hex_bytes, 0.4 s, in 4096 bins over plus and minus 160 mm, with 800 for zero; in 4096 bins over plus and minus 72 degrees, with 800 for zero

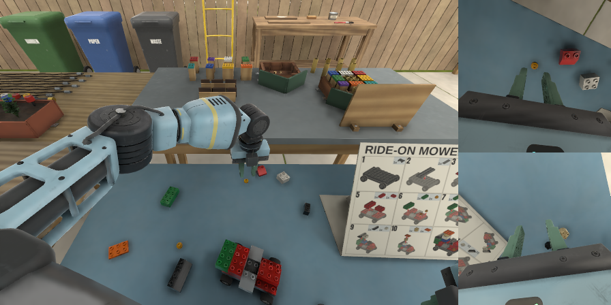R 345 436 46, 1 100 0, -37 0 -93, 41. L 62 506 444, 0 100 0, 99 0 14, 29. Base. Head 20 43. Camera 1298, 0 68 73, 100 0 0

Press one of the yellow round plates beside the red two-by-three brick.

800800800800800800A0F7F9801810800800800E1A800800800800800
